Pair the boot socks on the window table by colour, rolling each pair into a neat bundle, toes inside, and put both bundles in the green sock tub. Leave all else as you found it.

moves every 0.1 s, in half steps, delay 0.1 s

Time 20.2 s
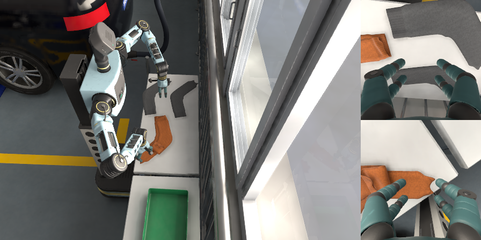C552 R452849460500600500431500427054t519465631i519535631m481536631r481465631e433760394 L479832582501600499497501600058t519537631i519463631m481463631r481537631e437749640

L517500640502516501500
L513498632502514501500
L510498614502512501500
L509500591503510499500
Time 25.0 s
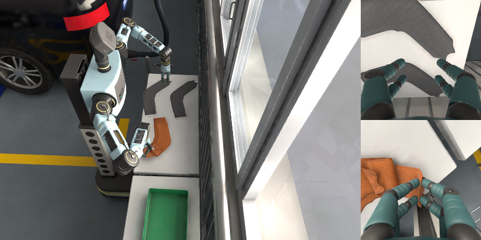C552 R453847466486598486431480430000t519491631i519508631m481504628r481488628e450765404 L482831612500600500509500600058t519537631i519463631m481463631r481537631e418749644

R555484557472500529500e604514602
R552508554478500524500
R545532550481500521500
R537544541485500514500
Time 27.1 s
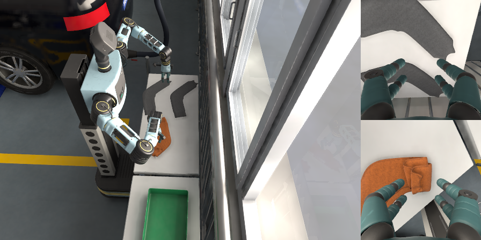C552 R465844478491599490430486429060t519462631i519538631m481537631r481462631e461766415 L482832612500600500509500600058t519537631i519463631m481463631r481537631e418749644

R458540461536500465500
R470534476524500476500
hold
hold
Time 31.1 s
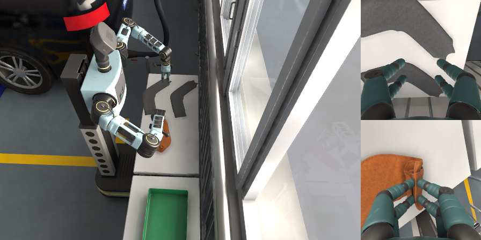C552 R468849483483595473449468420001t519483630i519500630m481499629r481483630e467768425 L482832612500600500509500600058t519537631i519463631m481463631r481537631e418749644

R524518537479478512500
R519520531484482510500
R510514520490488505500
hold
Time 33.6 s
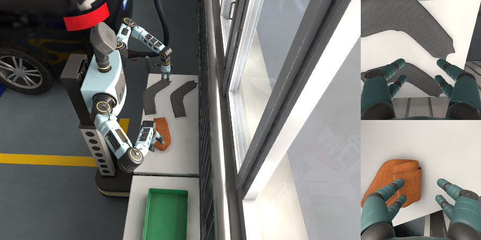C552 R468849479508599511441514420060t519462631i519538631m481538631r481462631e449766404 L482832612500600500509500600058t519537631i519463631m481463631r481537631e418749644

R501540515500508500500t500505500i500495500m500495500r500505500
R502540513t500505500i500495500m500495500r500505500
R501536509501504498500t500505500i500495500m500495500r500505500
R499530504t500505500i500495500m500495500r500505500
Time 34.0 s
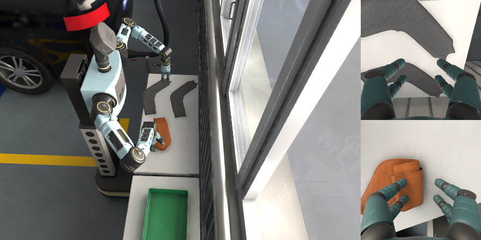C552 R469856482508599511438513422048t519468631i519532631m481532631r481468631e452770408 L482832612500600500509500600058t519537631i519463631m481463631r481537631e418749644

R497518501t500505500i500495500m500495500r500505500
R498510499t500505500i500495500m500495500r500505500
R500508500t500505500i500495500m500495500
R500508500t500505500i500495500m500495500r500505500
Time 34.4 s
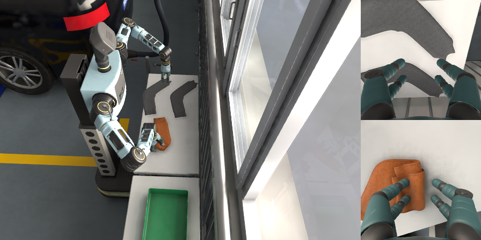C552 R469858483510599511438515423038t519473631i519527631m481527631r481471631e452771408 L482832612500600500509500600058t519537631i519463631m481463631r481537631e418749644

R500508500t500505500i500495500m500495500
R498508499t500505500i500495500m500495500r500504500e510498507
R498508499i500495500m500495500r500499500
R498510499t500499500i500495500m500495500
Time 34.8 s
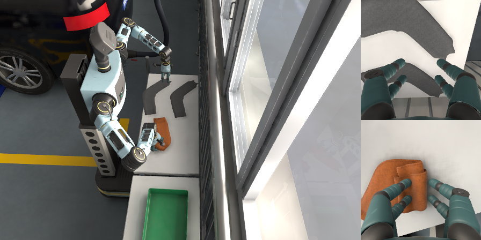C552 R470858483510599512438516423030t519476631i519522631m481522631r481474631e452771408 L482832612500600500509500600058t519537631i519463631m481463631r481537631e418749644

R500510500i500495500m500495500
Ri500495500m500495500
R500508500i500495500m500495500
Ri500495500m500495500
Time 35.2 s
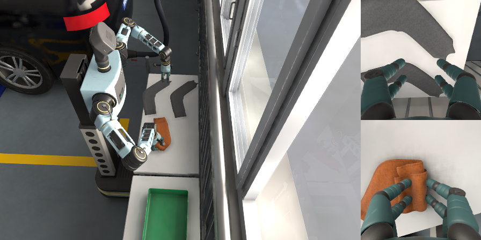C552 R470858483510599512438516423024t519476631i519516631m481515631r481475630e453771409 L482832612500600500509500600058t519537631i519463631m481463631r481537631e419749644

Ri500495500m500495500
Ri500495500m500495500
Ri500495500m500495500
Ri500495500m500494500
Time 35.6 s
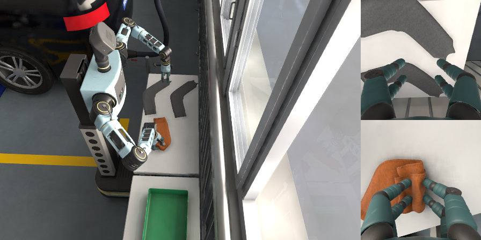C552 R470858484510599512438515423018t519476630i519510631m481510631r481475630e453771409 L482832612500600500509500600058t519537631i519463631m481463631r481537631e419749644

Ri500495500m500494500
R498506499497500503500i500495500m500494500
R501490504488494511500i500494500m500494500
R504470514479488521500i500494499
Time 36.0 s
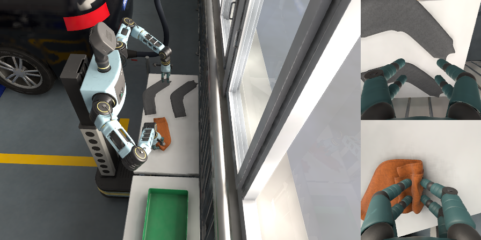C552 R470858484509599511438515423014t519476630i519505631m481504632r481474630e454771410 L482832612500600500509500600058t519537631i519463631m481463631r481537631e419749644

R509454524469480524500t499504499i500492496m500492496r500506499
R511446533463474524500t499512497i500485491m500484490r500517496
R511448543460462519500t500517495i500479486m500478485r500525492
R512456554459450516500r500523492
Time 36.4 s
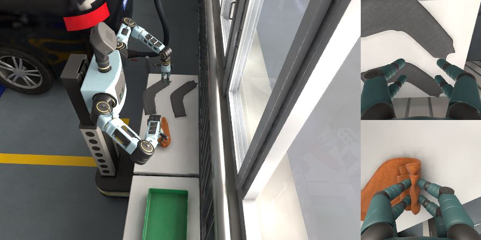C552 R471852487498600496445496416006t518477630i519500630m481499630r481476630e463769418 L483832612500600500509500600058t519537631i519463631m481463631r481537631e418749644

R513470559463442518500t500515495i500480487
R514484561465440516500m500479486r500522492
R512502561469440511500
R513518559473440504500
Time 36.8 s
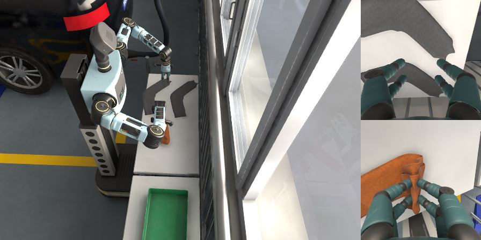C552 R474846498494595468481468407004t519479630i519500629m481499630r481478630e475768446 L482832612500600500509500600058t519537631i519463631m481463631r481537631e418749644

R509526551477446501500
R508526542482456498500
R502518526489472496500
R501510511
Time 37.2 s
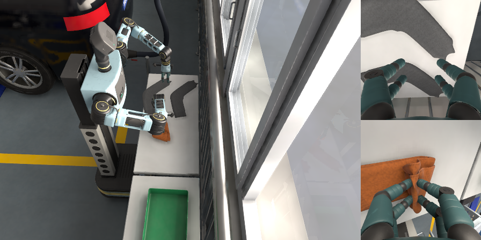C552 R476849506503589455508455411004t519479630i519500629m481499630r481478630e475769460 L482832612500600500509500600058t519537631i519463631m481463631r481537631e418749644

hold
hold
R498500499500498500500
R498498499
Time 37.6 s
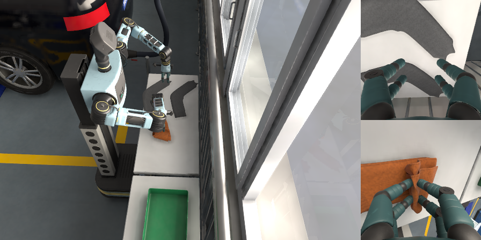C552 R476851507507588454513453413004t519479630i519500629m481499630r481478630e475770463 L482832612500600500509500600058t519537631i519463631m481463631r481537631e418749644

hold
hold
hold
R499500497
R497502495
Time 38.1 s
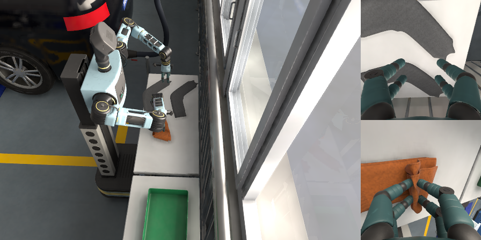C552 R476851507507588453513453413004t519479630i519500629m481499630r481478630e475770463 L482832612500600500509500600058t519537631i519463631m481463631r481537631e418749644

hold
hold
hold
R498492506504500501500
R496484511508500502500t500508497i500491493m500490493r500514495
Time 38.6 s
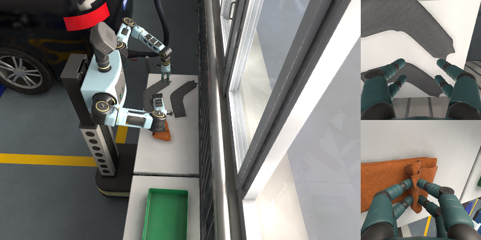C552 R476851507507588454513453413004t519479630i519500629m481499630r481478630e475770463 L482832612500600500509500600058t519537631i519463631m481463631r481537631e418749644

R497466510518500504500t500495500i500516501m500516501r500498500
R498450499529502503500t499484501i500533502m500532502r500486501
R501452477540514498500t499482501i500537501m500536501r500482501
R501466456549530492500m500529500r500485501
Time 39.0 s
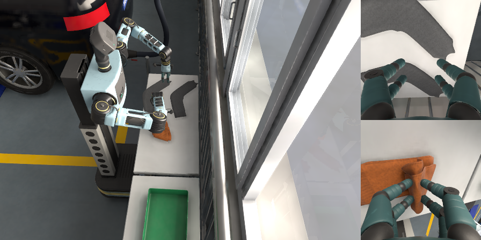C552 R476845509506593465513464407033t519470631i519519631m481518632r481473630e476766453 L482832612500600500509500600058t519537631i519463631m481463631r481537631e418749644

R501486437553546492500t500495500i500513499m500515499
R502502427555554492500m500506499r500497500
R502522427553554498500
R501536437548548501500
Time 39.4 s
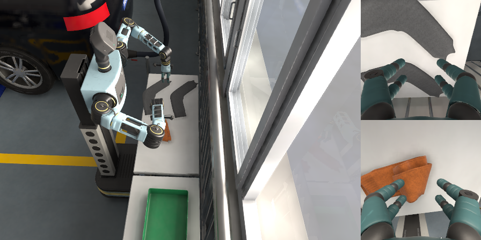C552 R477843499505600496486497401060t518462631i519538631m481538631r481462631e468765425 L482832612500600500509500600058t519537631i519463631m481463631r481537631e418749644

R501530458531532501500
hold
R500504494504504499500
hold
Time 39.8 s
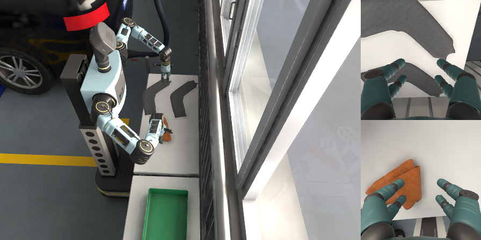C552 R477847492505599513468514406060t518462631i519538631m481539631r481461631e461766415 L482832612500600500509500600058t519537631i519463631m481463631r481537631e418749644

R498500499
R496502499t500505500i500495500m500495500r500505500
R496516507500496500500
R498532514t500505500i500495500m500495500r500505500
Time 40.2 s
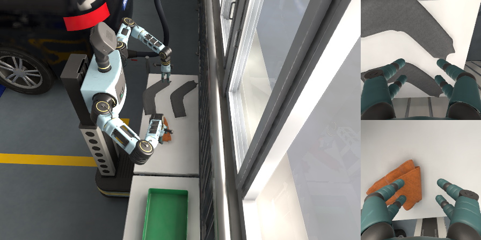C552 R477848493505599513468514406056t518464631i519536631m481537631r481463631e461767415 L482832612500600500509500600058t519537631i519463631m481463631r481537631e418749644

R496544518500494500500t500505500i500495500m500495500r500505500
R498544514t500505500i500495500m500495500r500505500
R498540508t500505500i500495500m500495500r500505500
R499530502t500505500i500495500m500495500r500505500
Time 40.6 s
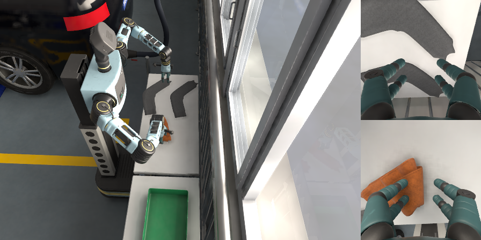C552 R477854495504599513471514405046t518469631i519531631m481532631r481468631e462770418 L482832612500600500509500600058t519537631i519463631m481463631r481537631e418749644

R498518499t500505500i500495500m500495500r500505500
R500508500t500505500i500496500m500495500r500505500
R499506502t500505500i500496500m500495500
Rt500505500i500496500m500495500
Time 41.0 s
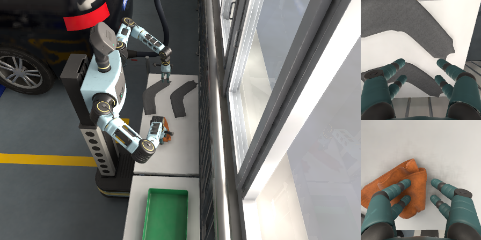C552 R477858496504599514471515405033t518476631i519526631m481526631r481472631e462772420 L482832612500600500509500600058t519537631i519463631m481463631r481537631e418749644

R499506502t500505500i500496500m500495500r500504500
Rt500505500i500496500m500495500
R499506502t500505500i500496500m500495500r500499500
Rt500505500i500496500m500495500r500498501
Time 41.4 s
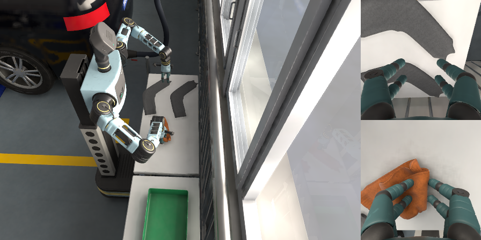C552 R477858497504599514471515406025t518480631i519522631m481521631r481474630e462773420 L482832612500600500509500600058t519537631i519463631m481463631r481537631e418749644

R499506502t500505500i500496500m500495500
Rt500505500i500496500m500495500
Rt500506499i500496500m500495500
Rt500506499i500499500m500495500
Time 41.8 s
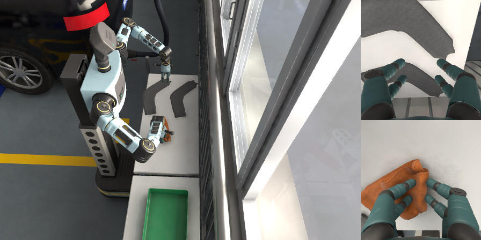C552 R478858498504599514471515405016t518485632i519517631m481514631r481476630e462773421 L482832612500600500509500600058t519537631i519463631m481463631r481537631e418749644

Rt500506499i500501500m500495500
Rt500504500i500502500m500495500
Rt500500499m500495500
Rt500500499m500495500
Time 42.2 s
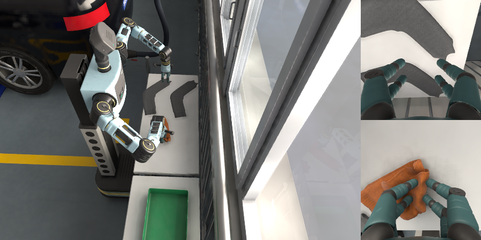C552 R478858498504599514471515405013t518488632i519517631m481510631r481476630e462773421 L482832612500600500509500600058t519537631i519463631m481463631r481537631e418749644

Rm500494499
R498504499496498501500m500494499
R498484508484492503500t501500500m500494499
R497464516470484507500m500494500e545478556
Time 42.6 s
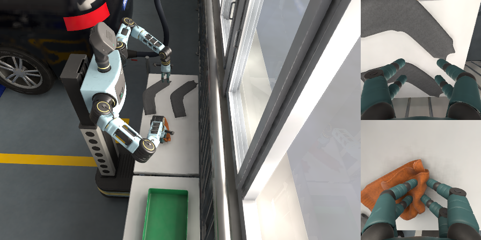C552 R478858498504599514471515405015t518486631i519518631m481506631r481475630e462773421 L482832612500600500509500600058t519537631i519463631m481463631r481537631e418749644

R497448529462476509500t500503499i500495499m500495498r500504500
R495442536458468508500t500510497i500485495m500487493r500515497
R491446549455454504500t499515493i500477490m500481487r500524492
R488454559456440501500t500514493i500479490m500480487r500523491
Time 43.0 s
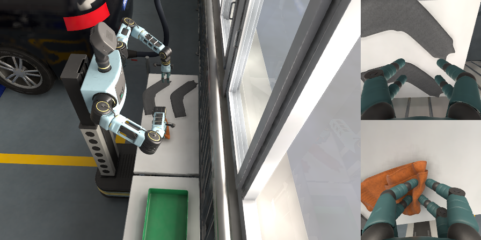C552 R477851501500600495484495401007t519490630i519513630m481500630r481477630e471769433 L483832612500600500509500600058t519537631i519463631m481463631r481537631e418749644

R483470566459432497500t500513494m500480487r500522491
R483484566466430495500i500482491
R483504566471430493500
R482520564476430490500
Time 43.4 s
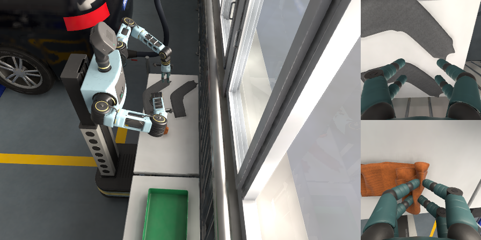C552 R475845514510595469526468409002t519492629i519510629m481500630r481480630e476766462 L482832612500600500509500600058t519537631i519463631m481463631r481537631e418749644

R482528555478438489500
R486528544482450490500
R492518527490470493500
R494508511497486497500
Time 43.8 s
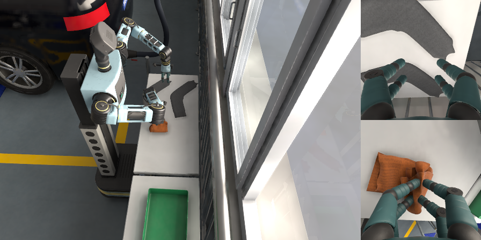C552 R473849522526589463552455427001t519492629i519510629m481500630r481480630e474767475 L482832612500600500509500600058t519537631i519463631m481463631r481537631e418749644

hold
hold
hold
R494494505504500501500r500520492
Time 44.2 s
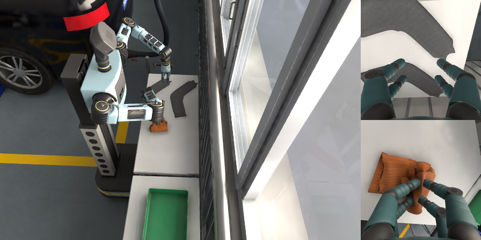C552 R472850524529588463556453431001t520492629i519510629m481500630r481480630e473767477 L482832612500600500509500600058t519537631i519463631m481463631r481537631e418749644

R491484510507500504500t499502498i500492496m500493494r500512496
R492466506513500511500t499484502i500512501m500518501r500495500
R497450497524502516500t499474502i500526502m500536501r500483501
R507452477536516518500t500471501i500530502m500538501r500480501
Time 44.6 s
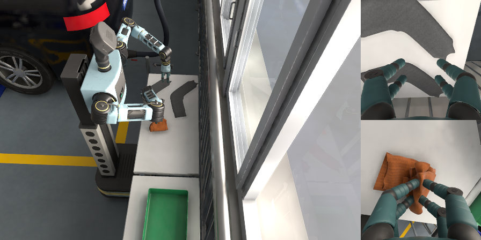C552 R471846525526591468557459429013t519484630i519514629m481507630r481479630e475765473 L482832612500600500509500600058t519537631i519463631m481463631r481537631e418749644

R518466457545534516500t500482500i500520501m500526500
R526486439551552518500t500493500i500509500m500511499r500493500
R531502430553564519500m500503500
R530522432550564522500
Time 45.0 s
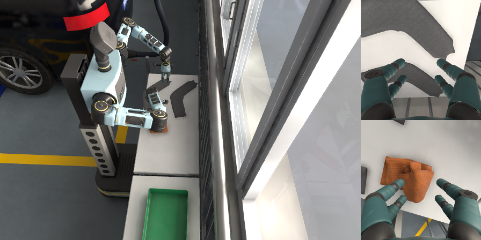C552 R474841518511599491543488410060t519462631i519538631m481538631r481462631e476763447 L482832612500600500509500600058t519537631i519463631m481463631r481537631e418749644

R526536439543556524500
R515530459528538517500
R507516479
hold
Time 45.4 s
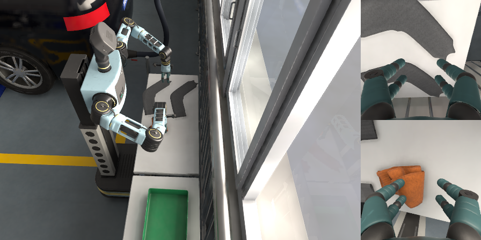C552 R479846510499599513513514402060t519462631i519538631m481538631r481462631e470767430 L482832612500600500509500600058t519537631i519463631m481463631r481537631e418749644

hold
hold
hold
hold
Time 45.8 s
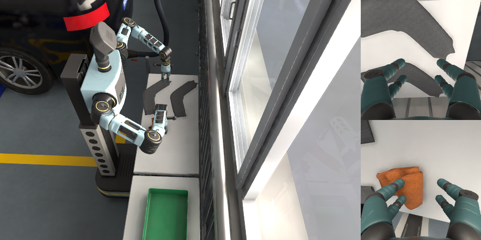C552 R479846509499599514512514402060t519462631i519538631m481538631r481462631e470767430 L482832612500600500509500600058t519537631i519463631m481463631r481537631e418749644

R480518502500502500500t500505500i500495500m500495500r500505500
R465536506500504500500
R458548508t500505500i500495500m500495500r500505500
R465548506500504500500t500505500i500495500m500495500r500505500
